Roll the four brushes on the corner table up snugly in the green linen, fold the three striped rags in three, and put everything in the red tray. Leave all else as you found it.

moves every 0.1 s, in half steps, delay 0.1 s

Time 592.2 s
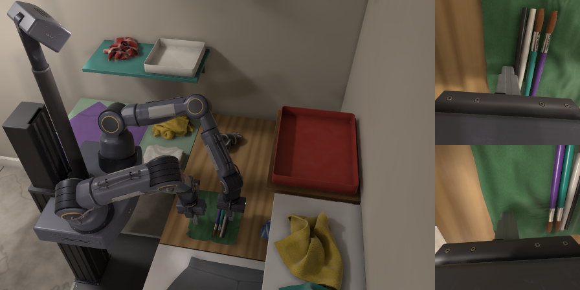C544 R466849493514599497597486480000e450725453 L502848498500600500402500521000e470740550

hold
L500496500
L503494501
L507490500
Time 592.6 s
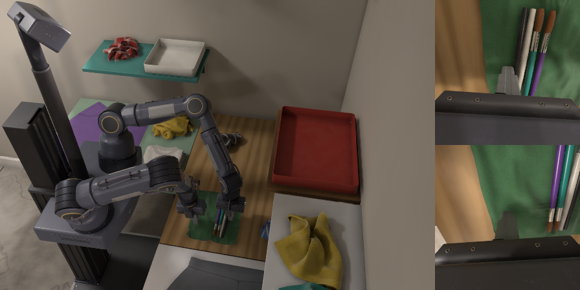C544 R466849493514599497597486480000e450725453 L501848498500600500402500521000e469740549

L507490500
hold
L500498500
hold
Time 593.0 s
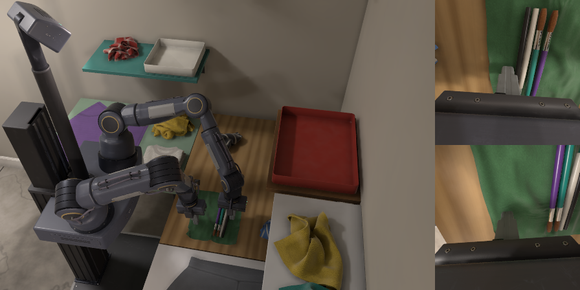C544 R466849493514599497597486480000e450725453 L503846498500600500402500521000e469739550

hold
R503490498501500502510 L510490517500500500510
R507476496499500503508 L521480534500500500520
R510464494499500503500 L528474546
R511460491499500503510 L529474548500500500530
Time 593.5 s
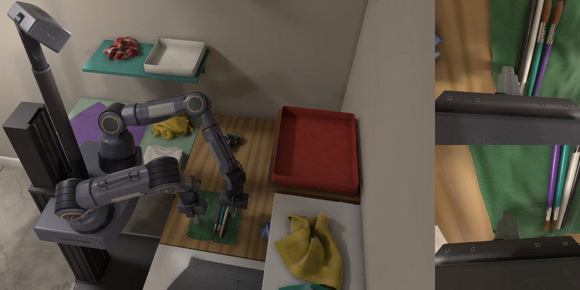C544 R467846493513599497597487480000e449724451 L505844501500600500402500521000e469738552

R515464491502500503500 L528478542
R518476491502500503508 L520484530
R526488489502500503500 L512492516
R538496486500500504505 L505496509
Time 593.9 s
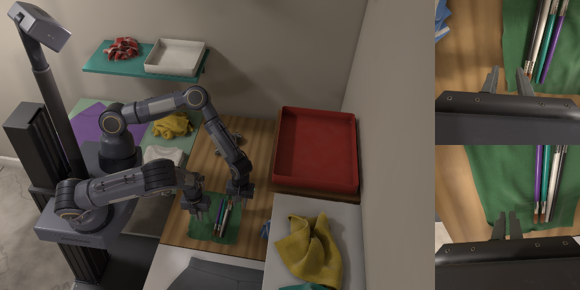C544 R470839491510599498597490480013e448721445 L511840510500600500402500521030e469737558

R552502482500500504500 L501500502
R565504479500500504504e512540469 L501500502
R576504475501500506500e515550470 L501502502
R579504476501500506504e514550480 L501502502
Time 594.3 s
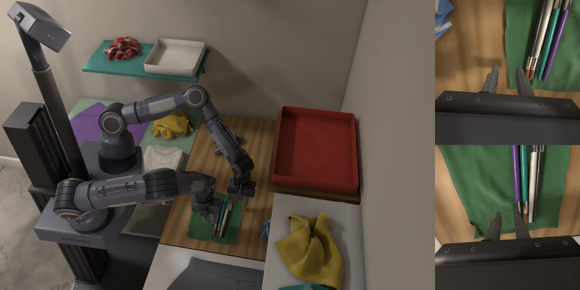C544 R481839488507600498598493480022e449726440 L512840511500600500402500521030e469737559

R580502475500500504500e513548490 L500502500
R577502477500500504504e512550497 L500502500
R569502479502500503500
R555502483502500503500 L498500501
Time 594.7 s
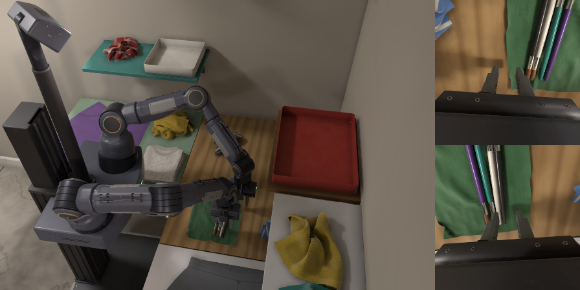C544 R499840483502600499598498480030e452737437 L513841511500600500402500521030e469738559

R532500490
R510500497
hold
hold
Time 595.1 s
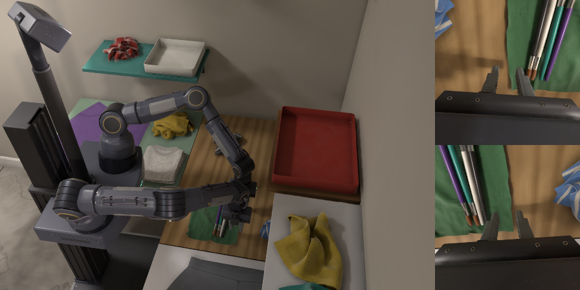C544 R506841480500600500598500480030e453742438 L513841511500600500402500521030e469738559

R500506500500500500497 L498506501500500500497
R502512499499500503494 L495514503499500503494
R502518499 L493518504
R503520501501500502491 L492518502502500503491
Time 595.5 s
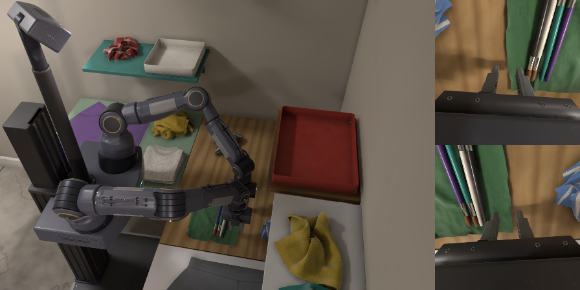C544 R507842480499600500598501480030e454744439 L513843512499600500402499521030e469739559

R502518499502500503500 L494518501
R501516497 L494518501501500502500
R499512498 L497514502
R498512501 L498510501
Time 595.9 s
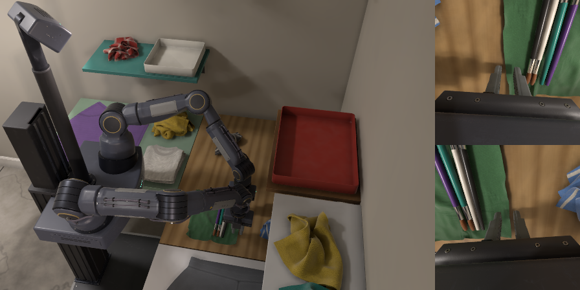C544 R508846480497600501598503480021e455748440 L512847512497600501402497521021e470742558

R498508501 L498508501
R497506499 L497506499
R497504499 L497504499
R497504499 L499502498
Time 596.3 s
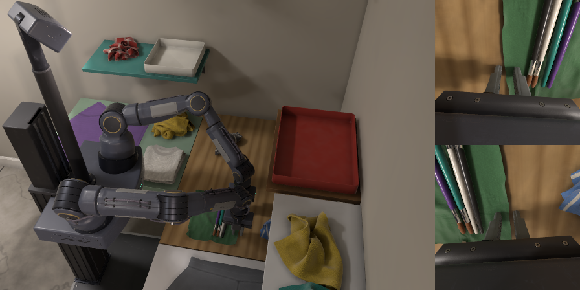C544 R508849480497600501598503480021e455749440 L512849512497600501402497521021e470743558

hold
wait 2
R498502501500500500496 L497502499500500500496
hold
hold
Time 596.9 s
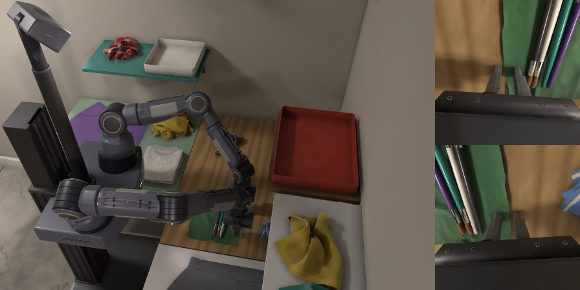C544 R508849480497600501598503480021e455750440 L512849512497600501402497521021e470743558

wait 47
R497502499500500500496 L498502501500500500496
hold
hold
hold
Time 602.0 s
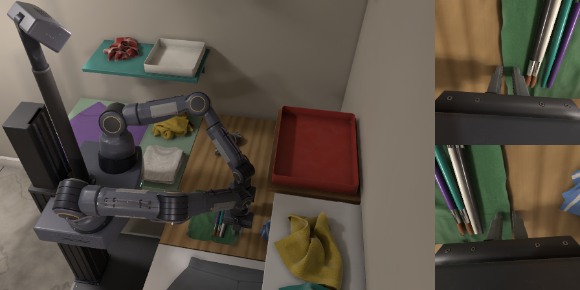C544 R508849480497600501598503480017e455750440 L512849512497600501402497521017e470744558

L500504500500500500497
hold
hold
hold
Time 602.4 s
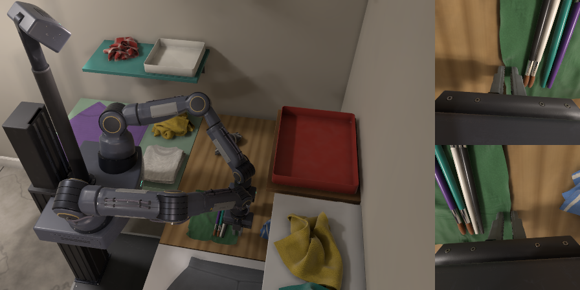C544 R507849480497600501598503480013e455750440 L512849512496600501402496521011e470744558

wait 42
R499502498500500500497 L497504499500500500497
R499502498500500500506 L497504499500500500507
hold
L497504499499500498490
R497502499500500500497
hold
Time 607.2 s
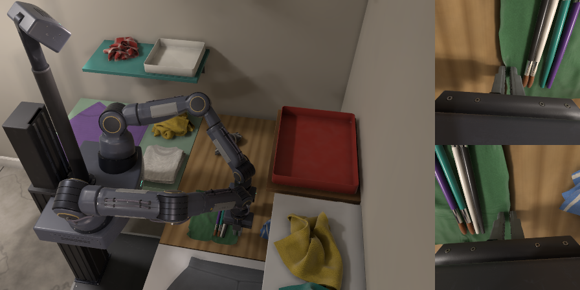C544 R508849480496600501598504480009e455750440 L512849512497600501402497521008e470744558

R497502499500500500505
R497502499500500500503 L497504502500500500505
hold
R497502499500500500497 L497504502500500500497
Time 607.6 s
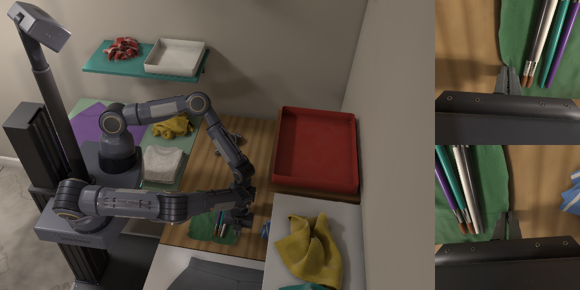C544 R508849480497600501598504479004e455750440 L512849512497600501402497521001e470744558

hold
hold
L497504499501500502497
hold
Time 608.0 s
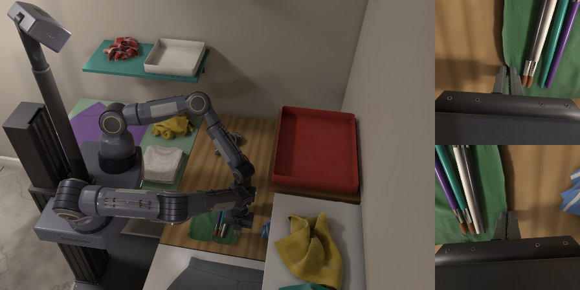C544 R508849480497600501598504479002e455750440 L512849512497600501402497521003e470743558

R497504499498500501506 L498504501
hold
hold
L497504502500498500506
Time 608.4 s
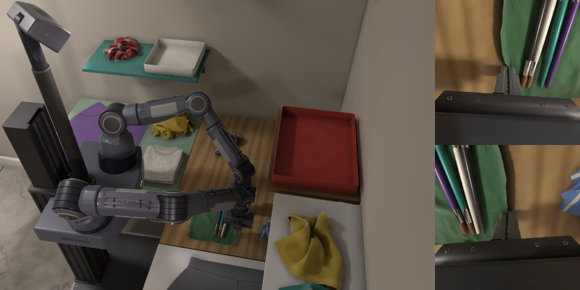C544 R508849480496600501598504479002e455750441 L512849512496600501402496522001e470744558

hold
hold
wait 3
R497500499499500498500 L500502500501500497500
L504500500
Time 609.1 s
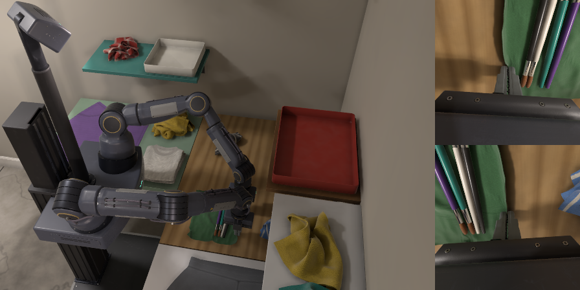C544 R508849480496600501598504479002e455750441 L512849512497600501402496521001e470744558

R497498499500500496500 L508498498500500496500
R497496499 L510494497
R496492498498500497500 L508492498
R497490499498500497500 L506490499498500497500
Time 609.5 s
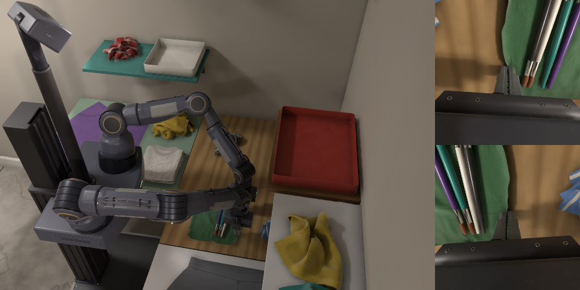C544 R508848480499600500598501480002e455748440 L513849512499600501402499521001e470743557

R497488499500500496500 L502488499
R496486500500500496500 L496486500500500496500
R496484500500500496500 L493484500500500496500
R494482501500500496500 L494480501499500494500
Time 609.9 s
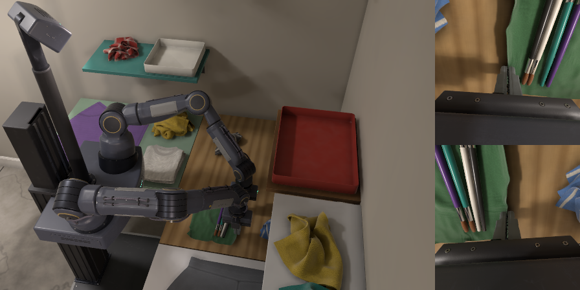C544 R507846480501600499598499479002e454745439 L514846512501600500402501521001e470741558

R491480501499500494500 L492480502498500492500e497484514
R489478502498500492500 L489480502499500491500
R485480502497500490500 L485478502499500491500
R483480503498500489500 L481478504499500491500
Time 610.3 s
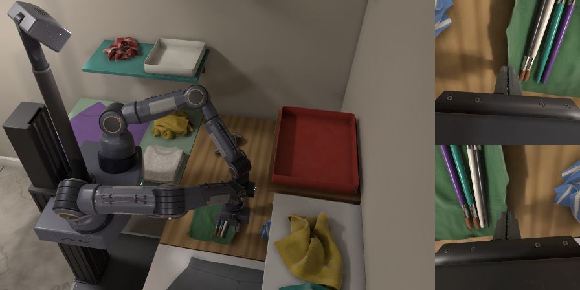C544 R506842481506600498598494480002e453740439 L513843512506600499402506521001e468736560

R480480505499500491500e491472494 L479482504497500490500
R477484505499500491500e492476495 L479484504497500490500
R474486504499500491500e492474498 L475486506498500492500
R473488505497500490500 L473486505499500491500
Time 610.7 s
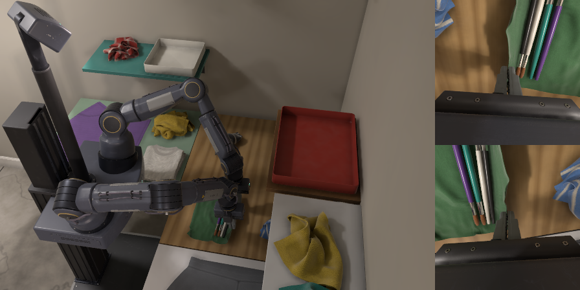C544 R502839481513599497597487480002e451733438 L509839513513599497403513521001e466729562

R473490505497500490500 L473490505498500489500
R475494506497500490500 L474494504498500489500
R475498506498500489500 L475498506498500489500
R475502506498500489500 L475502506498500489500
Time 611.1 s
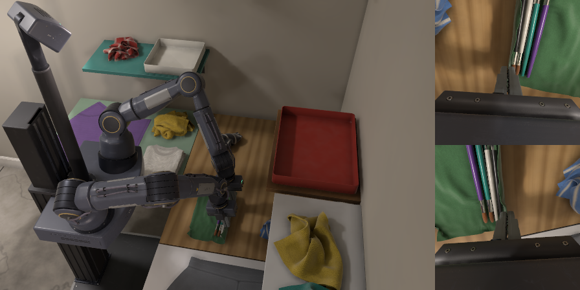C544 R497837483520598495596480480002e449726440 L504837514520598496404521520001e463722562

R474506504497500488500 L477506505497500488500
R477508505497500488500 L476508503497500488500
R479510504497500488500 L479510504497500488500
R480512502497500488500 L480512505497500488500
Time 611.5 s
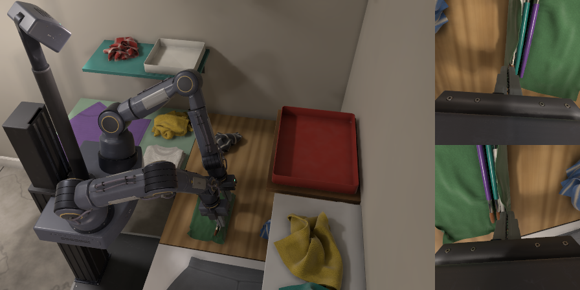C544 R492838484528596494594471480002e448722445 L499838515528596494406529520001e461717557

R482512501497500488500 L480514505497500488500
R483514503497500488500 L481514504497500488500e507512496
R485516502497500488500 L486516504497500488500e511522507
R487516501497500488500 L487516501497500488500
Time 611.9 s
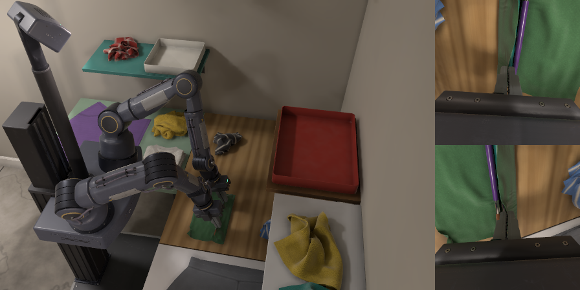C544 R489841484537593492591463481002e448720452 L495841516537593492409538520001e461717554

R488514500497500488500 L491512501497500488500
R492508502497500488500 L495506499497500488500
Re502506511 L495504499498500492500
R497500499501500497500
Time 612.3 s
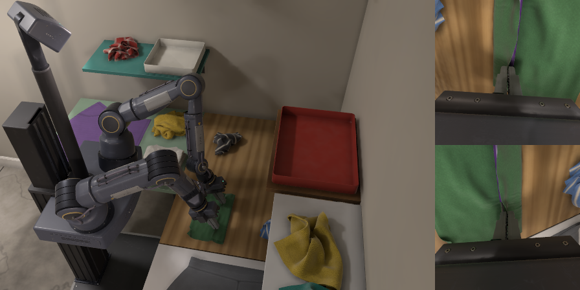C544 R487844485545589490587454482002e449722456 L493844516545589490413546519001e464723559

L500498500
hold
hold
hold
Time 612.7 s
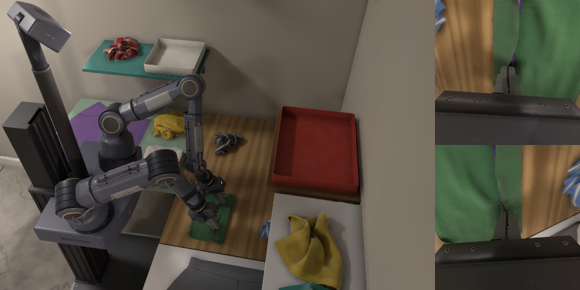C544 R487844485546588490587453482002e449722456 L493844516546588490414547519001e464724560

R497500499501500497500 L497500499501500497500
R496500500500500496500 L496500500500500496500
R494502501500500496500 L493502500499500494500
R494502501500500496510 L491502501500500496510
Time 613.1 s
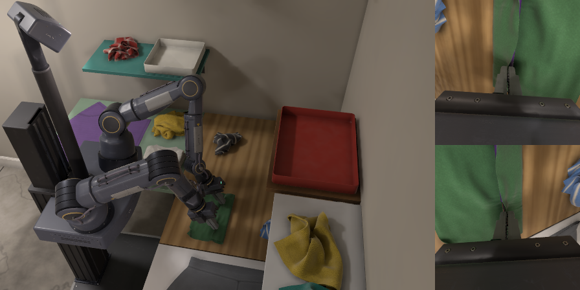C544 R486844485547588490586452482002e449723456 L493844516548587490415549518001e464725561

R494502501499500498505 L491504501499500498505
R493502500500500500508 L494502501501500502508
R493502500501500502500 L494502501
R493502500499500503511 L494500501501500502510
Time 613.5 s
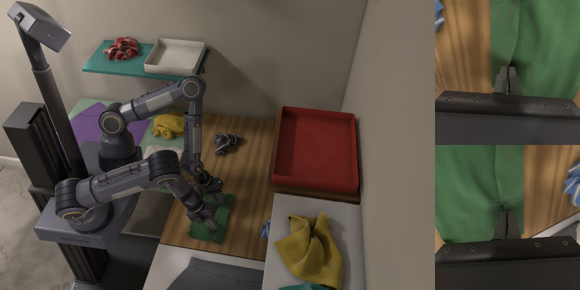C544 R485845485548587490585451482003e449724457 L492845517548587490415549519003e465726562

R494500501500500504500 L494502501499500503500
L496500500500500504500
hold
R497500499
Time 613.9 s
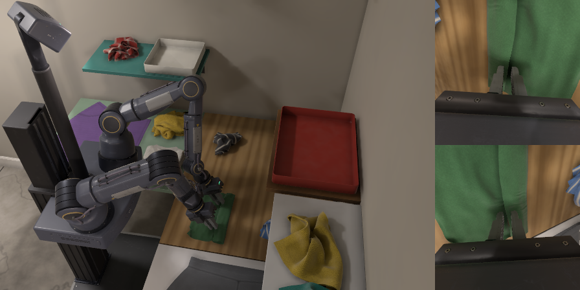C544 R484845485546588490586453482013e449724457 L491846517546588490414547519012e465726561

hold
R497500499501500502500
R495500499501500509500 L494500501502500508500
R493500500502500515503 L492502502504500514503
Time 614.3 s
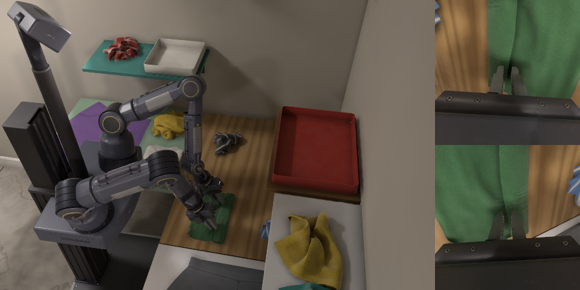C544 R484846485545589490587454482013e449724457 L491846517545589490413546519012e465726561

R489500502503500517500 L489502502503500517500
R487500501504500519507 L488500503504500519507
R487494501504502519500 L486494504505500520500
R489484502504502519512e495488484 L487484501506500517507
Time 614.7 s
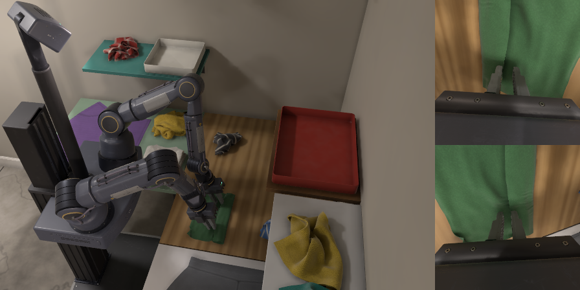C544 R482846486533594492592466481015e448722456 L489846518533594493408534520019e463721555

R489478502503500517500 L492476502505498516500
R490476503505498516500 L491474501503498517500e483474484
R493484500505500511500 L492484498e493488500
R497494499 L495494499500502504500e499498503
